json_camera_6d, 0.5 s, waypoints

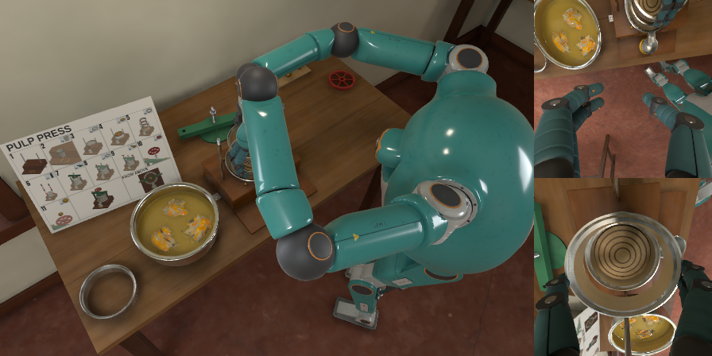R -44 -117 1175, -1 57 82, 59 67 -46, 126, tips 0 -80 142, 12 81 143, -12 81 142. L -22 -33 898, -3 56 83, 90 -34 26, 54, tips 0 36 146, 12 -35 147, -12 -35 147. Base. Camera 1104, 2 -56 -83
{"right": {"position": [-0.044, -0.117, 1.175], "rotation": [0.810, -0.477, 0.340, 0.586, 0.670, -0.456], "gripper": 0.126, "thumb": [0.000, -0.080, 0.142], "index": [0.012, 0.081, 0.143], "middle": [-0.012, 0.081, 0.142]}, "left": {"position": [-0.022, -0.033, 0.898], "rotation": [-0.431, -0.756, 0.493, 0.902, -0.345, 0.260], "gripper": 0.054, "thumb": [0.000, 0.036, 0.146], "index": [0.012, -0.035, 0.147], "middle": [-0.012, -0.035, 0.147]}, "base": [0.000, 0.000, 0.000]}

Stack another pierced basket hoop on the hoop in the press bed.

{"right": {"position": [-0.044, -0.118, 1.176], "rotation": [0.810, -0.477, 0.340, 0.586, 0.670, -0.456], "gripper": 0.126, "thumb": [0.000, -0.056, 0.150], "index": [0.012, 0.064, 0.149], "middle": [-0.012, 0.062, 0.150]}, "left": {"position": [-0.022, -0.033, 0.899], "rotation": [-0.431, -0.755, 0.494, 0.902, -0.345, 0.260], "gripper": 0.054, "thumb": [0.000, 0.036, 0.145], "index": [0.012, -0.035, 0.147], "middle": [-0.012, -0.035, 0.147]}, "base": [0.000, 0.000, 0.000]}
